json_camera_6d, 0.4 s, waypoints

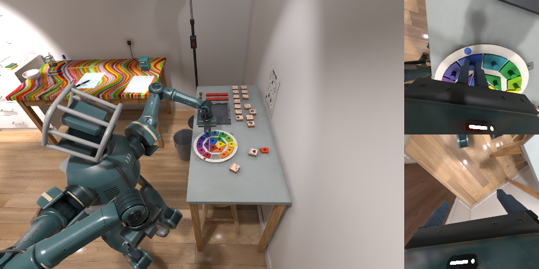R -166 321 662, 4 71 70, 53 -61 59, 110. L 35 -7 1344, 4 72 69, 100 -2 -4, 12. Base. Camera 967, -4 -71 -70
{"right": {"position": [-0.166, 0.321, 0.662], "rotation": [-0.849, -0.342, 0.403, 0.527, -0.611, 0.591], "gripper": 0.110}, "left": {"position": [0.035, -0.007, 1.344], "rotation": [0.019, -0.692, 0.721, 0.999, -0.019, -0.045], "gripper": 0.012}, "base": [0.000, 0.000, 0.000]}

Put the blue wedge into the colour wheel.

{"right": {"position": [-0.166, 0.320, 0.663], "rotation": [-0.849, -0.342, 0.403, 0.527, -0.611, 0.591], "gripper": 0.110}, "left": {"position": [0.035, -0.007, 1.344], "rotation": [0.020, -0.692, 0.722, 0.999, -0.018, -0.045], "gripper": 0.028}, "base": [0.000, 0.000, 0.000]}
